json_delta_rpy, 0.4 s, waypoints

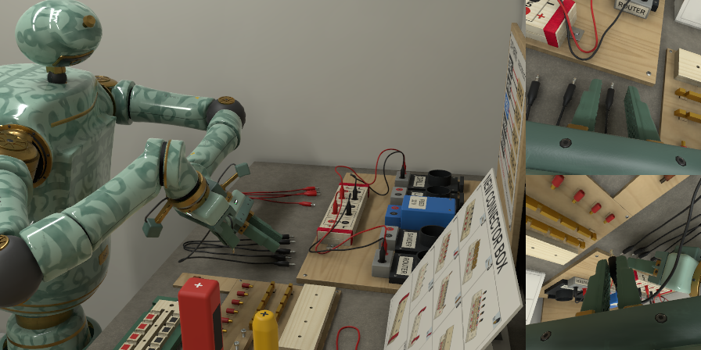R 471 -202 121, 38 42 -82, -75 66 -1, 9. L 539 -73 54, 81 -5 -58, -7 -100 0, 28. Base. Camera 653 -1241 625, -11 93 -34, 99 10 -3

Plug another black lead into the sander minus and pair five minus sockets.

{"right": {"position": {"x": 0.5, "y": 0.4, "z": 0.7}, "rotation": {"roll": 0.0, "pitch": 0.1, "yaw": -0.1}, "grip": 0.00}, "left": {"position": {"x": 0.1, "y": 0.5, "z": -0.2}, "rotation": {"roll": -0.1, "pitch": 0.0, "yaw": -0.1}}, "base": {"forward": -0.1, "left": 0.0, "turn_left": -0.1}}
